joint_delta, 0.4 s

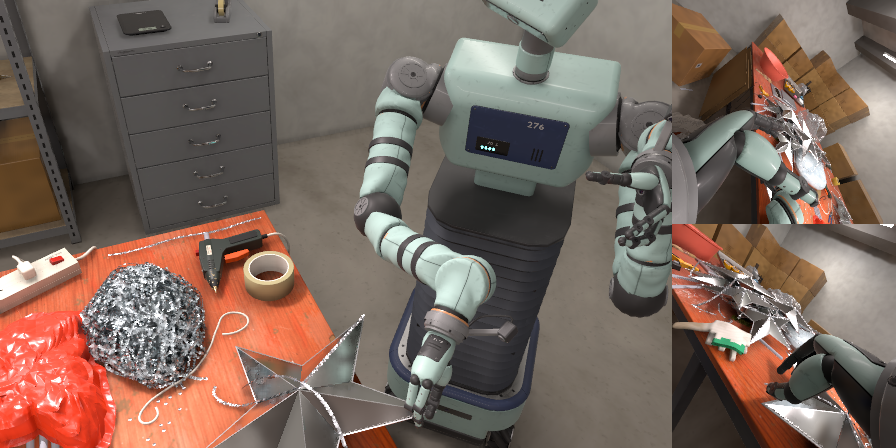R joints 75 11 -32 68 20 -90 96, 735 -16 107, 39 8 -92, 88 -33 35, 8, tips 13 25 105, 13 54 105, 5 37 62. L joints 60 16 10 144 69 -132 166, 517 150 379, 61 -79 4, -75 -57 32, 81, tips 13 10 103, 18 -89 104, 3 -89 105. Torso joints 136. Camera 1227 24 825, -74 -27 -62, -36 93 2

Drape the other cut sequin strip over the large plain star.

R504515535578555412479500t500500500i500500500m500500500 L500500499500499500500500
